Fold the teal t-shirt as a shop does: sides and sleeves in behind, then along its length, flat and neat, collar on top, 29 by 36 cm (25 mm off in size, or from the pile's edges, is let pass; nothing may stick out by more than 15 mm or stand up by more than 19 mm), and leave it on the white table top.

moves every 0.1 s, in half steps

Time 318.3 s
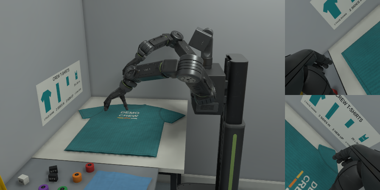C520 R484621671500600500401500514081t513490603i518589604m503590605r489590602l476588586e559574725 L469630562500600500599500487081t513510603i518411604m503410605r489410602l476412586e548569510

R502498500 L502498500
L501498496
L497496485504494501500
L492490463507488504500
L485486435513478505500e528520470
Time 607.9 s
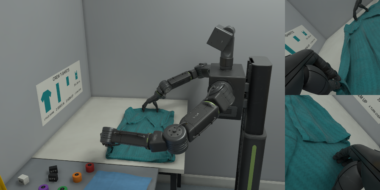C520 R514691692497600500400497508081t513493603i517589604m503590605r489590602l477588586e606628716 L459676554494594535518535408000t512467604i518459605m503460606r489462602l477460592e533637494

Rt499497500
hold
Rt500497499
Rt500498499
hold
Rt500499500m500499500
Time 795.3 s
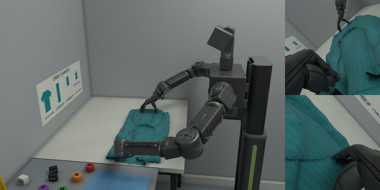C520 R511691688498600501400498506081t513494603i518588605m503588604r489589603l477586587e601625716 L478684545497592539505539408000t511455601i518462604m502457608r489462602l477460592e545636483

Rm500499501 L523514491500508500500
L523516491e506496493
L521514491500506500500
L520514493
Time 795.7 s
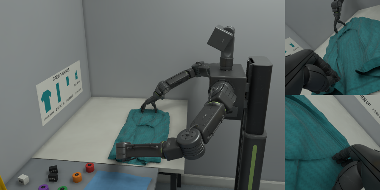C520 R511691688498600501400498506081t513494603i518588605m503588605r489589603l477586587e601625716 L481686544499592539502539408000t511455601i518462604m502457608r489462602l477460592e546635481

L516510494
L513508497
L509504498500502500500
hold
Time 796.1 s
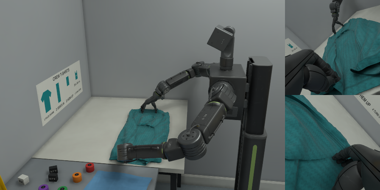C520 R511691688498600501400498506081t513494603i518588605m503588605r489589603l477586587e601625716 L483688543499592539501539408000t511455601i518462604m502457608r489462602l477460592e547635481

hold
Rm499499501
hold
hold
hold
Rm500499500
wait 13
Rm500500499
hold
hold
Lm503513493
Rm500499501 Lt505485491i498510495m502509495r500496501l499497501
L500500498t503506500i500495500m501496498r499485502l498487502
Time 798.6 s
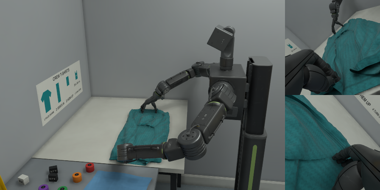C520 R511691688498600501400498506081t513494603i518588605m503588605r489589603l477586587e601625716 L483688543499592539501539408000t510455601i518462604m501457608r489460603l476458592e547635481

Lt503522504i501479502m502484498r499479501l499478501
Lt503528505i500475502m501483499r500481500l501478499
L502498499t503534506i500473502m501486499r501490499
Lt503528502i498482499m502489499r501493499l502494499
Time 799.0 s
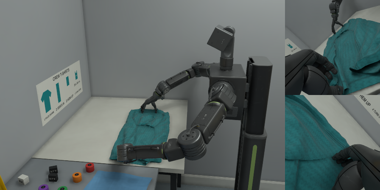C520 R511691688498600501400498506081t513494603i518588605m503588605r489589603l477586587e601625716 L483688543499592539501539408030t513481605i518437606m502440606r489440603l476435592e547636481

Lt500510500i499495499m501495499
Lt499501500i500501500
Lt499496500
hold
Li500501500
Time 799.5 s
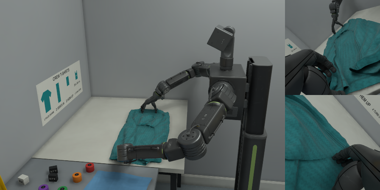C520 R511691688498600501400498506081t513494603i518588605m503588605r489589603l477586587e601625716 L483688543499592539501539408037t513485604i518436605m503436605r489436602l477435592e547635481

L502498499
hold
L503496497
hold
L501496496
hold
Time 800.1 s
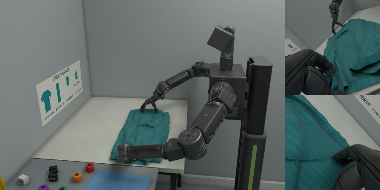C520 R511691688498600501400498506081t513494603i518588605m503588605r489589603l477586587e601625716 L483687542499592539501539408037t513485604i518436605m503436605r489436602l477435592e547635480

L501496496
L503496497
L503496497
L503498497
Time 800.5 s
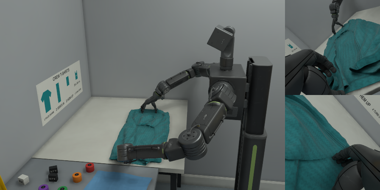C520 R511691688498600501400498506081t513494603i518588605m503588605r489589603l477586587e601625716 L483687541499592539501539408037t513485604i518436605m503436605r489436602l477435592e548635480

L503498497
hold
hold
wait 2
L501492496
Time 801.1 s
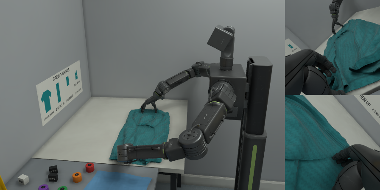C520 R511691688498600501400498506081t513494603i518588605m503588605r489589603l477586587e601625716 L483687541499592539501539408037t513485604i518436605m503436605r489436602l477435592e548635480

L499486494
L500478492
L500472492
L500464492
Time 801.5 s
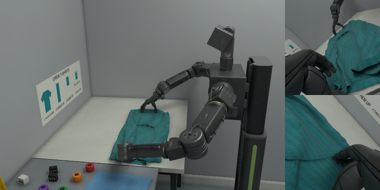C520 R511691688498600501400498506081t513494603i518588605m503588605r489589603l477586587e601625716 L483685540499592539501539408037t513485604i518436605m503436605r489436602l477435592e548634479

L499460496
Rm500499501 L495458503498500500500
L489460510
L486464515498500500500
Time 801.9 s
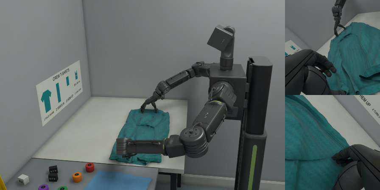C520 R511691688498600501400498506081t513494603i518588605m503588605r489589603l477586587e601625716 L483679540499592539501539408037t513485604i518436605m503436605r489436602l477435592e548631478

L483470519498500500500
L483478521
L486484517
L491490512
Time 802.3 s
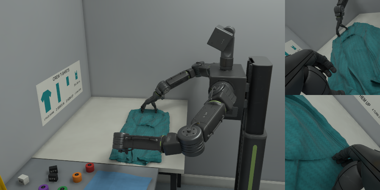C520 R511691688498600501400498506081t513494603i518588605m503588606r489589603l477586587e601625716 L479674543500593538501538407037t513485604i518436605m503436605r489436602l477435592e545631480

hold
Rm500500499
hold
L502498500
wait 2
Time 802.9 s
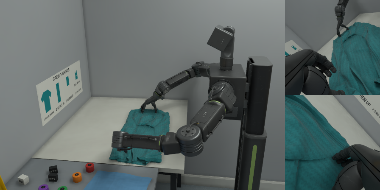C520 R511691688498600501400498506081t513494603i518588605m503588605r489589603l477586587e601625716 L479674543500593538501538407037t513485604i518436605m503436605r489436602l477435592e545631481

hold
Rm500499501
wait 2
R501500502
R502500507
R505502514
R506502518
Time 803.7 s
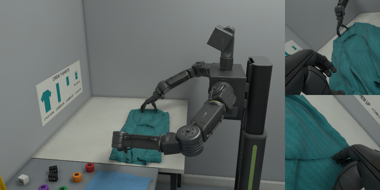C520 R511691689498600501400498506081t514494603i518588605m504588605r489589603l477586587e602625716 L479674543500593538501538407037t513485604i518436605m503436605r489436602l477435592e545631481

R507502522
R508502527
R508502529t499501500
R507502530m499499500
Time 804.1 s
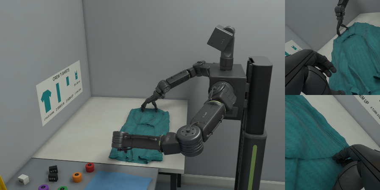C520 R512691693498600500400498506081t514494603i518588605m504588605r489589603l477586587e603624717 L479674543500593538501538407037t513485604i518436605m503436605r489436602l477435592e545631481

R508502529
R508502527
R507502520
R505502515
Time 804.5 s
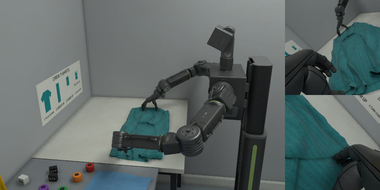C520 R513691697498600500400498506081t514494603i518588605m504588605r489589603l477586587e605624717 L479674543500593538501538407037t513485604i518436605m503436605r489436602l477435592e545631481

R503502511t498501500
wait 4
Rm499499500
hold
R502502500
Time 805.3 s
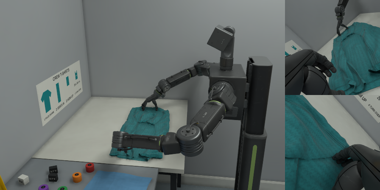C520 R513691698498600500400498506081t513495603i518588605m503588605r489589603l477586587e605623717 L479674543500593538501538407037t513485604i518436605m503436605r489436602l477435592e545631481

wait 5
Rm499500501
hold
hold
hold
Rm500499500
Rt500501500
hold
hold
hold
hold
Rt500500501
hold
Rm500499500
hold
Rt500501500
hold
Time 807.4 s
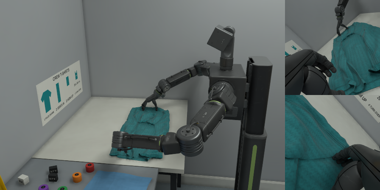C520 R513691698498600500400498506081t513495604i518588605m503588605r489589603l477586587e605623717 L479674543500593538501538407037t513485604i518436605m503436605r489436602l477435592e545631481

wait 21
Rm501499501
hold
hold
Rm500499500
hold
hold
hold
hold
R502488499t499503501i500498501m500496500r500497500l500499500 L501498502498500501500t500501500i500499500m500499500r500498500l500498500
R501472496i500497501m499495500 L499498504t500507500i500493500m500493500r500493500l500492500
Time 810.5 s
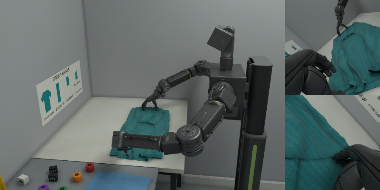C520 R513690698498600500400498506078t513496604i518587605m504586605r489587603l477584588e605623717 L479674543500593537501537407037t513485604i518436605m503435605r489435602l477434592e545631481

R502448492500498502500 L499498506t500513500i500488500m500488500r500488500l500490499
R501430486500496502500t500498501i500499500m500499500 L499498506498502500500i500489500r500489500l500492499
R502426476500490500500t500497500m500501500e503476503 L496500507496502499500
R500434467500484500500t500497500e498478501 L496500509496502501500l500497499
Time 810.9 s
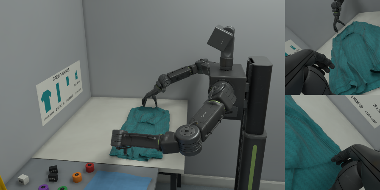C520 R513680695498600500400498503076t512495605i518582606m503584605r489586603l477582589e607621718 L478674545500593536500536407061t513498605i518424605m503424605r489424603l477424591e544632482

R500448457500478498500e491480502 L496500509494502501500l500498499
R499460444500472500500e488492499 L496500509
R498468430500468500500e482494500 L496498509494502501500
R500474416500464500500e476496498 L496498509
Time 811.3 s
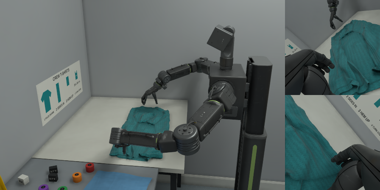C520 R513674686498600500401498488077t512494604i518581607m503585605r489586603l477582589e606618718 L477674546500594533499533406062t513498604i518424605m503424605r489423603l477425592e542632483

R500478405500464498500e464500495 L496500509494500501500
R499478395499464498500 L496500509494500501500
R497480386499464498500 L496500509494502501500
R498482378498464500500 L496500509494502501500
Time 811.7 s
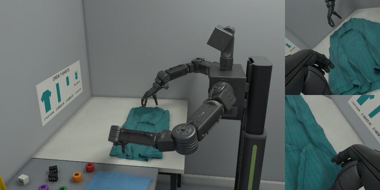C520 R513671672499600500404499471077t512494605i518581607m503585605r489586603l477583589e600618717 L476674547500595530499530405062t513498604i518424605m503424605r489423603l477425592e541632484

R498484372500464500500 L496500509494502501500
R499486368500464500500 L496500509
R497488366500464500500 L496500509494500501500
R496490363500464500500e410510464 L498500510494500501500
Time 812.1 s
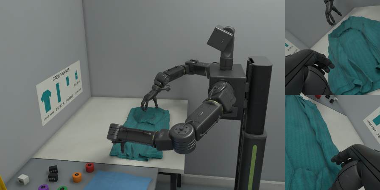C520 R512669651499600500412500452077t512494605i518582606m503585605r489586603l477583588e588620713 L475674549501596527498527404062t513498604i518424605m503424605r489423603l477425592e539632486

R496490363500466500500e406508457 L498500510494502501500
R497492368500466500500e407508451 L498500510494502501500
R496494371498464500500e408506445 L498502508
R495496375498464500500 L498502508494500501500
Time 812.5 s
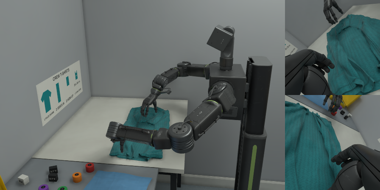C520 R512668627500600500425500434077t512494605i518582606m503585605r489586603l477583588e574622706 L474675550501597524497524403062t513498604i518424605m503424605r489423603l477425592e538632487

R494498379500466498500 L498502508494500501500
R494498381500468498500 L498500510494502501500
R493498383502470499500 L498500510494502501500
R493500383502472499500 L498500510
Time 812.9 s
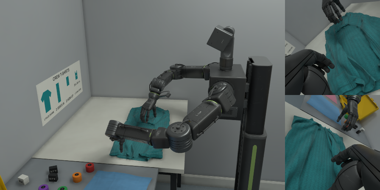C520 R511668608501600502437502422077t512494605i518582606m503585605r489586603l477584588e560623695 L473675551501598520496520402062t513498604i518424605m503424605r489423603l477425592e536632488

R491502383502472500500 L498500510496502501500
R492504381502472500500e432498407 L498500510494502501500
R492504381502472500500e437498403 L498500510494502501500
R491506383502472499500 L499500512494502501500
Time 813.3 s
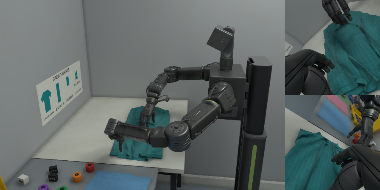C520 R509669589501600504450504413077t512494605i518582606m503585605r489586603l477584588e549623680 L472676552501599517496517402062t513498604i518424605m503424605r489423603l477425592e535632490

R493508385502474499500 L499502512494502501500
R492510387502472499500 L499502512494502501500
R491512391502472499500 L499504512494502501500
R491512393502472499500 L499504512494500501500
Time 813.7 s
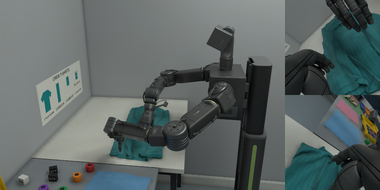C520 R508670571502600506464506407077t512494605i518582606m503585605r489586603l477584588e542624662 L472676554501599514494514401062t513498604i518424605m503424605r489423603l477425592e533632492

R492514397502474500500 L499506512494500501500
R490518403500476500500 L499508512493502502500
R491528418500480500500 L502514511e491496510
R494538433500486500500 L502522511494500501500e491500512
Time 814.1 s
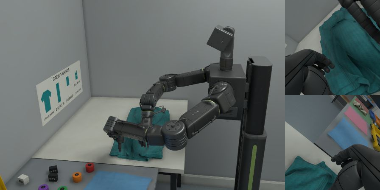C520 R506674556502600507477508403078t512494605i518583606m503585605r489586603l477584588e540626645 L472678555501599511494511401062t513498604i518424605m503424605r489423603l477425592e532632493

R496542450500492502500 L502524509496500501500
R498538465 L502522509496500501500
R499524479 L503514505
R500512490
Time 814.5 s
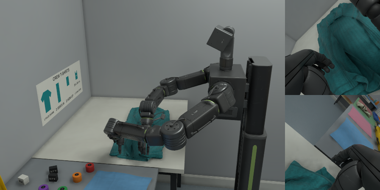C520 R506680550502600507479507402078t512494605i518583606m503585605r489586603l477584588e540629637 L471682556500600508494508401062t513498604i518424605m503424605r489423603l477425592e531632494

hold
L501500502
hold
hold
R503498503500498500500
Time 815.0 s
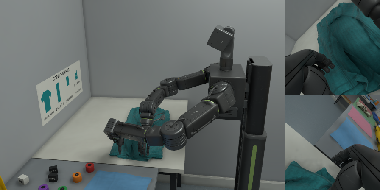C520 R506680550501600507479507402078t512494605i518583606m503585605r489586603l477584588e541630636 L471682556500600508494508401062t513498604i518424605m503424605r489423603l477425592e531632495

hold
R501500502
R501504502 L504500501
R503510503 L503504503
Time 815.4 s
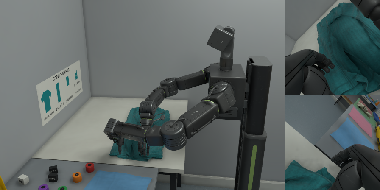C520 R506680550502600507480507402078t512494605i518583606m503585605r489586603l477584588e541630636 L471682556500600508494508401062t513498604i518424605m503424605r489423603l477425592e531632495

R503516505 L503508503
R503520505e504508501 L503512505
R502526507e502508499 L503518505
R503530505 L503522505
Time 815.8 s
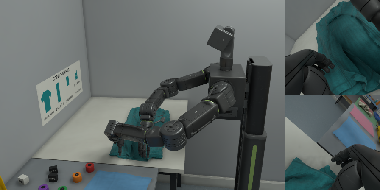C520 R506683550501600507480507402078t512494605i518583606m503585605r489586603l477584588e541631637 L471684557500600508494508401062t513498604i518424605m503424605r489423603l477425592e531633495

R503532505 L503524503
R503530503 L503526503
R503528503 L503524503
R504522501 L503520503
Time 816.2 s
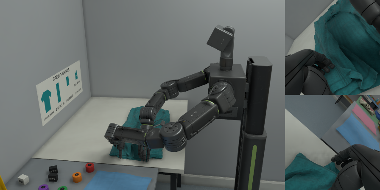C520 R506689551502600507480507402078t512494605i518583606m503585605r489586603l477584588e542633636 L471689557501600508494508401062t513498604i518424605m503424605r489423603l477425592e531635496

R504518501 L504516501
R502512500 L502512500
hold
hold
